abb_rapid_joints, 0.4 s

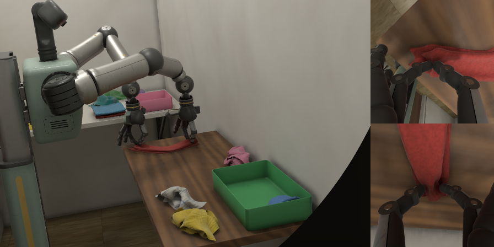R joints 102 -17 -121 54 -67 29 67, 579 115 32, 0 1 -100, -13 99 1, 23, tips 0 -21 145, 23 101 131, 0 20 146, -23 102 130. L joints 115 41 -125 137 -64 0 -44, 368 192 32, 0 0 -100, 72 -70 0, 0, tips 0 10 144, 23 -78 145, 0 -6 145, -23 -78 145. Torso joints 648. Base. Camera -3 -1859 686, 27 92 -27, 95 -30 -9
T_ROB_R: MoveAbsJ [101.7,-17.3,-120.7,53.8,-67.1,28.8,66.6], vmax, fine, tool0;
T_ROB_R: g_MoveTo 23.5;
T_ROB_R: Set_thumb [0.0,-21.4,145.0];
T_ROB_R: Set_index [23.0,101.1,130.6];
T_ROB_R: Set_middle [0.0,19.8,146.3];
T_ROB_R: Set_ring [-23.0,101.9,129.9];
T_ROB_L: MoveAbsJ [115.2,40.7,-125.1,136.6,-64.2,0.1,-44.1], vmax, fine, tool0;
T_ROB_L: g_MoveTo 0.0;
T_ROB_L: Set_thumb [0.0,10.1,143.5];
T_ROB_L: Set_index [23.0,-77.9,145.3];
T_ROB_L: Set_middle [0.0,-5.9,144.9];
T_ROB_L: Set_ring [-23.0,-78.1,144.8];
Set_torso [648.3];
Set_base [0.0,0.0,0.0];

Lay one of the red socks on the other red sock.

T_ROB_R: MoveAbsJ [103.9,-16.6,-119.3,55.0,-68.7,29.7,66.3], vmax, fine, tool0;
T_ROB_R: g_MoveTo 26.1;
T_ROB_R: Set_thumb [0.0,-22.8,145.0];
T_ROB_R: Set_index [23.0,103.2,128.6];
T_ROB_R: Set_middle [0.0,21.3,146.3];
T_ROB_R: Set_ring [-23.0,102.8,128.9];
T_ROB_L: MoveAbsJ [116.8,40.8,-123.7,136.7,-65.1,2.8,-42.4], vmax, fine, tool0;
T_ROB_L: Set_thumb [0.0,3.2,140.5];
T_ROB_L: Set_index [23.0,-77.8,145.4];
T_ROB_L: Set_middle [0.0,4.1,139.8];
T_ROB_L: Set_ring [-23.0,-77.7,145.0];
Set_base [0.1,0.1,0.0];
